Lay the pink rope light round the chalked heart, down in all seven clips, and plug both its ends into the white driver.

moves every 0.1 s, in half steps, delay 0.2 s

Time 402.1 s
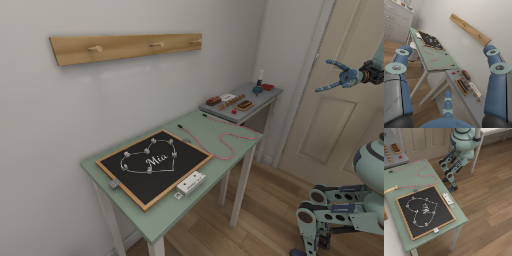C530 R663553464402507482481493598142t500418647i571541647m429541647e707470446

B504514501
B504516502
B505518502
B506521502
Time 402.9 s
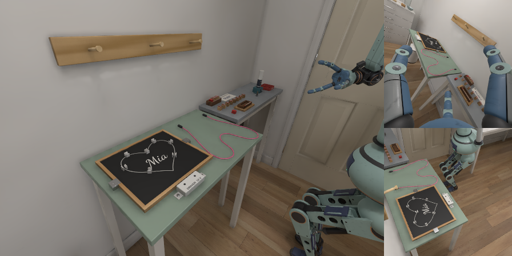C530 R647553456402507481480493598142t500418647i571541647m429541647e692470439

B509530503
B509531503
B509533503
B510535503
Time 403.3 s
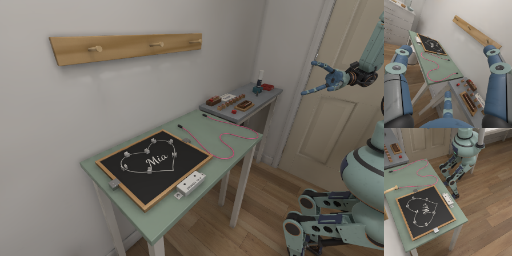C530 R635553449402507480479493598142t500418647i571541647m429541647e680470432

B510536503
B511537503
B511538504
B511538504
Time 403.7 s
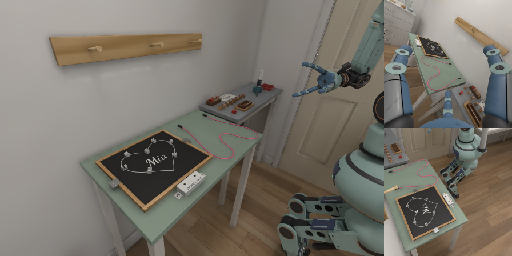C530 R622553442402507479479493597142t500418647i571541647m429541647e665470425

B511539504
B511540503
B511540503
B512541504
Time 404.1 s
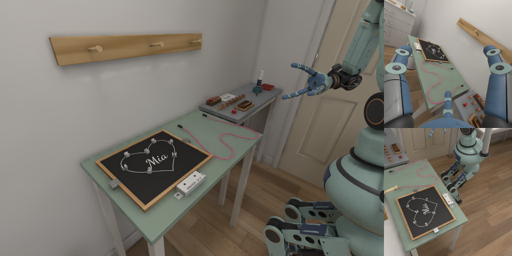C530 R606553433403507478477493597142t500418647i571541647m429541647e650470416

B512541504
B512541504
B511540504
B511539504
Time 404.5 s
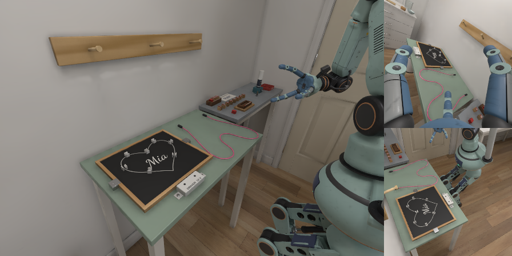C530 R589553423403507477476493597142t500418647i571541647m429541647e633470407

B511538503
B511539503
B511539503
B511537504
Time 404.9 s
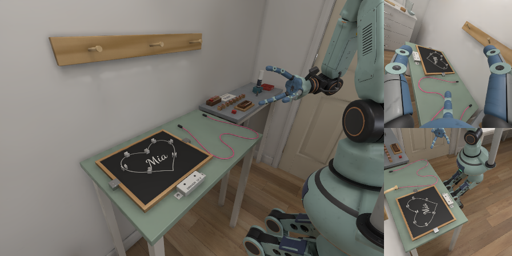C530 R573553413403507476475493597142t500418647i571541647m429541647e618470398

B510535504
B510534503
B510533503
B509532503
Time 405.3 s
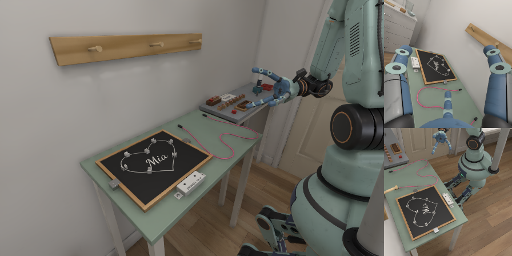C530 R557553403404507475474493596142t500418647i571541647m429541647e603470389

B509532503
B508529502
B508527502
B507525502
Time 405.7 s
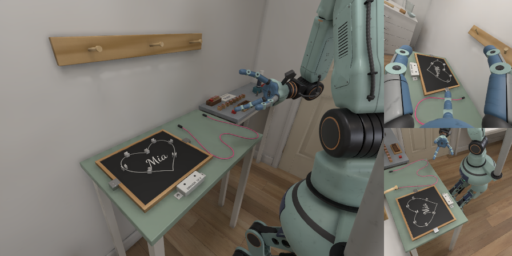C530 R546553396404507474474493596142t500418647i571541647m429541647e591470381

B507524503
B506522502
B505519502
B505517502
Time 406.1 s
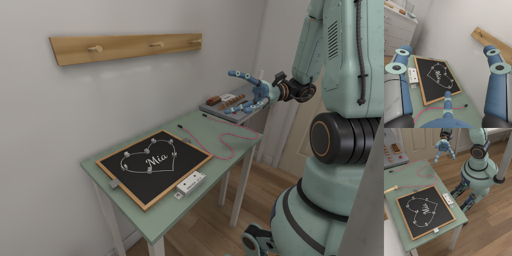C530 R537553390404507473473493596142t500418647i571541647m429541647e582470376

B505515501
B504513501
B503510501
B502508501
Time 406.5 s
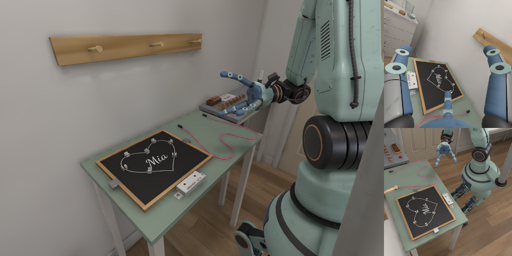C530 R530553386404507473472493596142t500418647i571541647m429541647e575470372

B501506500
hold
hold
hold
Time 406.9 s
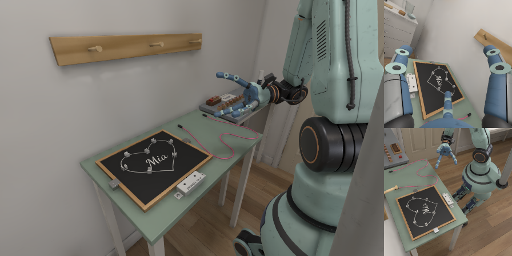C530 R528553384404507473472493596142t500418647i571541647m429541647e573470370

R501502502
R499512498e500512500
R499528498e497528499
R502542499e497542502
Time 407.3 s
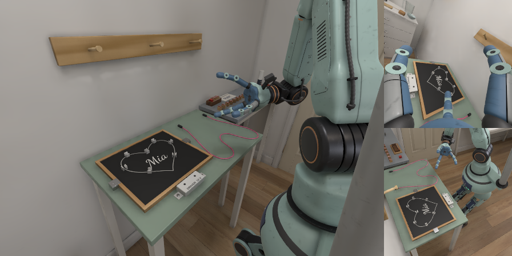C530 R529554385404507473472493596142t500418647i571541647m429541647e573471371

R501550502e499548510
R498550501e498546511
R498548501e497544507
R500544500e497542502
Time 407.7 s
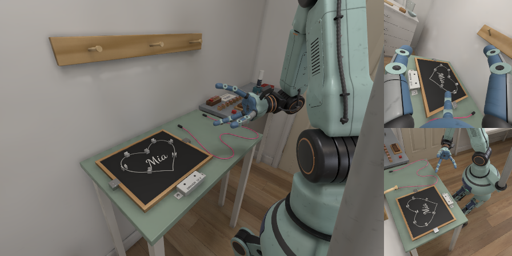C530 R528564385404507473472493596142t500418647i571541647m429541647e573480373

R500540500e496542501
R500536500e494538494
R500524500e493530486
hold
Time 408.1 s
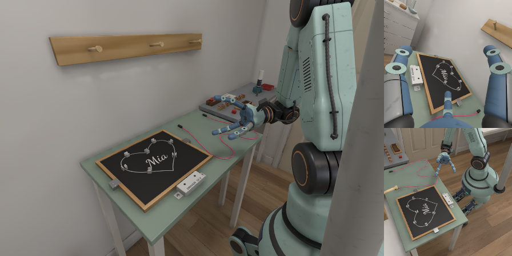C530 R528574385404507473472493596142t500418647i571541647m429541647e572490373

hold
hold
hold
hold
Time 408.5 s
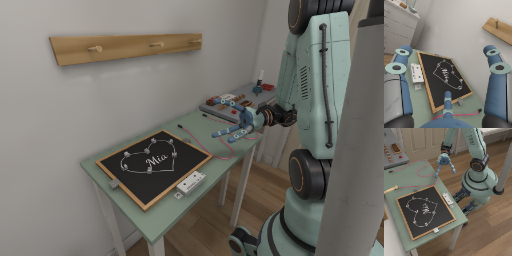C530 R528574385404507473472493596142t500418647i571541647m429541647e571491371

R493502514504488476500t500508500i493496500m507496500
R485504531509476451500t500512500i490494500m510494500
R480504539511478440500t500511500i490494500m510494500
R480506542509486437500t500509499i491495499m509495499
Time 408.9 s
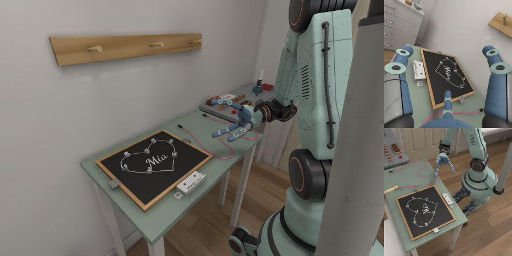C530 R527575387410525465463496593133t500425647i565537647m435537647e569488364

R479506545508498435500t500506500i491495500m509495500
R476506547508508435500t500505500i490495500m510495500
R473506546508520440500t500505500i490494500m510494500
R473508546511530443500t500507500i490494500m510494500
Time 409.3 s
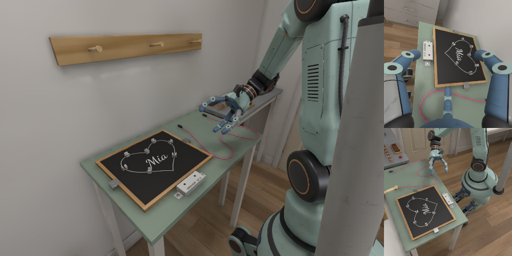C530 R523577397433565465461510592110t500435647i553531647m446531647e566485351

R472510549514540448500t500508500i490494500m510494500
R472510552517548456500t500508500i490494500m510494500
R473512551517554467500t500508500i490494500m510494500
R473514551520558475500t500508500i490494500m510494500
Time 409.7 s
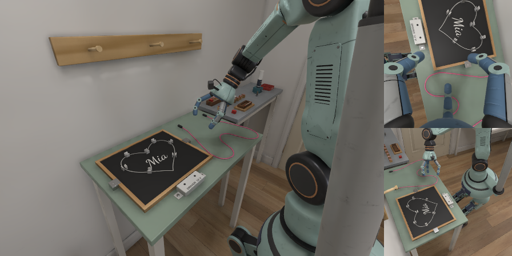C530 R517580410458590491497509600083t500445647i540523647m460523647e566483344

R470516553521562484500t500509500i489494500m511494500
R469518556519562492500t500511500i489494500m511494500
R465528563514560496500t500512500i489494500m511494500
R459536569507556500500t500512500i495497500m505497500
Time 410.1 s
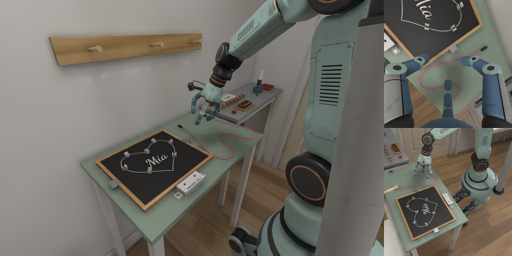C530 R510583423469593520542495591056t500456647i528516647m472516647e566483344

R456544572498544497500t500512500i495497500m505497500
R458552568487532492500t500513500i496498500m504498500
R462552558481518486500t500503499i494497498m506497498
R467548548480508484500t500513495i481489491m519489491
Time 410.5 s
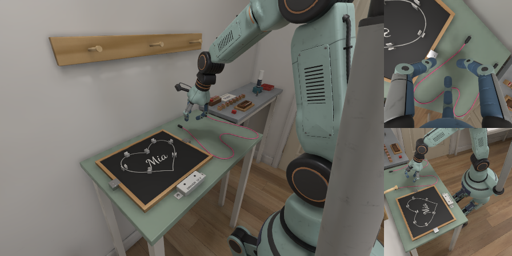C530 R502591436478595524565495576039t500470647i523513647m477513647e555489359

R470542541480502484500t500505499i494496498m506496498
R471540540483500485500t500515495i486491493m514492493
R473538539484500487500t500498503i510506505m490506505
R476534532487500487500i510506504m490506504
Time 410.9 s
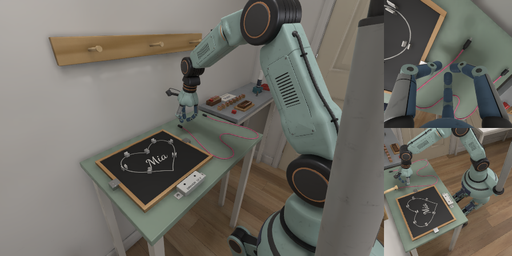C530 R495600446491599510567498574014t500480644i511506643m489506642e544502375

R484522520492500491500
R494508506
hold
hold
